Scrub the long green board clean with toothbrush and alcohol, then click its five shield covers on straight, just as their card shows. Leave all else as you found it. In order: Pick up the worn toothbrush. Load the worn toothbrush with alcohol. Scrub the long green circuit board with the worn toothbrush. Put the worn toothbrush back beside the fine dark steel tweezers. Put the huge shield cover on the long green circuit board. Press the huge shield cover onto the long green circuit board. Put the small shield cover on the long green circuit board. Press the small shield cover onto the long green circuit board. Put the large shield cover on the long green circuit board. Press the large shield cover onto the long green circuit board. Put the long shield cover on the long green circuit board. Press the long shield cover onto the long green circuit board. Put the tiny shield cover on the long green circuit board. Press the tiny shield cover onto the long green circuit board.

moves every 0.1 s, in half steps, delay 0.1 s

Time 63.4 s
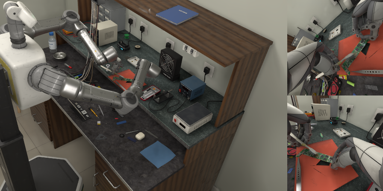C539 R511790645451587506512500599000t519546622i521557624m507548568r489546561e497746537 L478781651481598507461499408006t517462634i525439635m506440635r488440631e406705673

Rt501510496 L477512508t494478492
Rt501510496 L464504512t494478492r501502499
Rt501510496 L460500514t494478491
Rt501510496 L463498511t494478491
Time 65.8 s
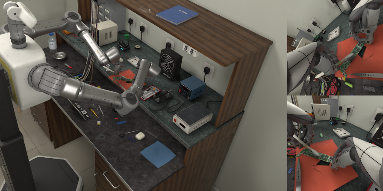C539 R511790645451587506512500599000t519546622i521557624m507548568r489546561e498746537 L480781651481598507461499408006t516462634i525440635m506440635r489440631e408705671

Rt501510496 L490518502t494477491
Rt501510496 L477512506t494477491
Rt501510496 L465504510t494478491
Rt501510496 L459500512t494478491
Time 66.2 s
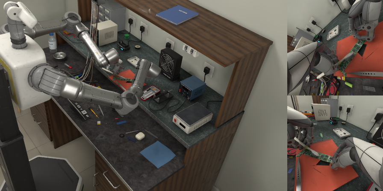C539 R511790645450587506512500599000t519546622i521557624m507548568r489546561e498746537 L478783651481598507461499408006t516462634i525440635m506440635r489440631e406707672

Rt501510496 L464498512t494478491
Rt501510496 L481488507t494478492r499502500
Rt501510496 L504480498t494478492
Rt501510496 L535484486t494478492
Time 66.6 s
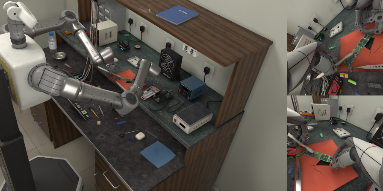C539 R511790645451587506512500599000t519546622i521557624m507548568r489546561e498746537 L472783653482598507461499408006t516462634i525440635m506440635r489440631e402706677

Rt501510496 L553496480t494477491e543502460
Rt501510496 L535510486t494477491e530506471
Rt501510496 L505516497t494477491
Rt501510496 L477512508t494477491r501502499
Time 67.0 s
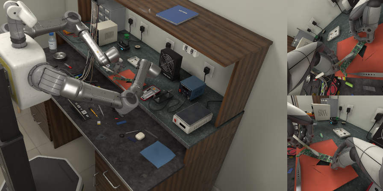C539 R511790645450587506512500599000t519546622i521557624m507548568r489546561e497745537 L480782651481598507461499408006t516462634i525440635m506440635r488441631e408706671

Rt501510496 L464502512t494477491
Rt501510496 L459500512t494477491r500503499
Rt501510496 L463498511t494477491
Rt501510496 L477488508500500500500t494477491
